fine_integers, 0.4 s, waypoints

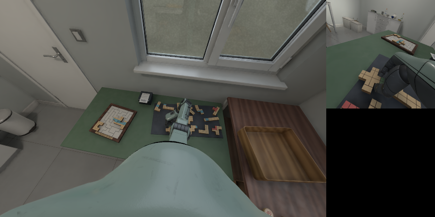R 539 0 38, -34 -5 -94, -16 99 1, 10, tips 20 35 148, 21 76 150, 8 53 78, -13 49 70. Base. Camera 102 9 941, 57 7 -82, 13 -99 0
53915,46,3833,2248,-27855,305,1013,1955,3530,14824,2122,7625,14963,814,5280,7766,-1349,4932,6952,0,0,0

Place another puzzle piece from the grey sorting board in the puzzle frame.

53549,1955,7197,1396,-27857,178,0,2177,5564,14218,2395,5786,14369,812,5377,7554,-1351,5201,6751,-1,0,3
